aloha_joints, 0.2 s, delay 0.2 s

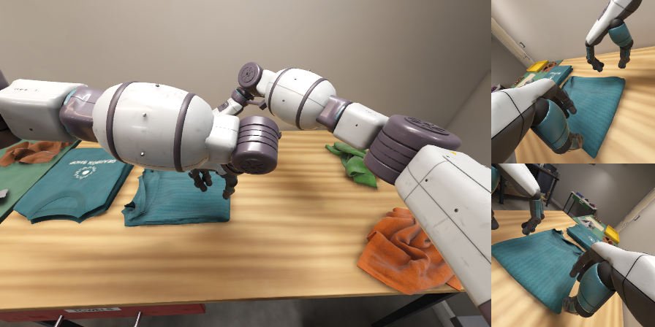R joints 108 16 -77 62 113 -75 -66, 825 91 934, -2 7 -100, -28 96 8, 46, tips 21 25 153, 30 91 154, 6 91 154. L joints 124 29 -102 123 67 -115 149, 612 81 941, 5 6 -100, -52 -85 -7, 46, tips 21 -25 153, 30 -91 155, 6 -91 154. Torso joints 412. Base. Head 0 41. Camera 229 -1 1371, 75 0 -66, 0 -100 0
[2.157, 0.514, -1.788, 2.141, 1.168, -2.012, 2.600, 0.39, 0.021, -0.025, 0.153, 0.030, -0.091, 0.155, 0.006, -0.091, 0.154, 1.885, 0.282, -1.343, 1.078, 1.973, -1.304, -1.160, 0.39, 0.021, 0.025, 0.153, 0.030, 0.091, 0.154, 0.006, 0.091, 0.154, 0.412, 0.000, 0.000, 0.000, -0.001, 0.722]

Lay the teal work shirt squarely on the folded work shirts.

[2.198, 0.394, -1.916, 2.030, 1.329, -1.967, 2.865, 0.39, 0.022, -0.025, 0.153, 0.030, -0.091, 0.155, 0.006, -0.091, 0.154, 1.843, 0.302, -1.337, 1.078, 1.983, -1.304, -1.226, 0.39, 0.022, 0.025, 0.153, 0.030, 0.091, 0.154, 0.006, 0.091, 0.154, 0.413, 0.000, 0.000, 0.000, -0.004, 0.721]
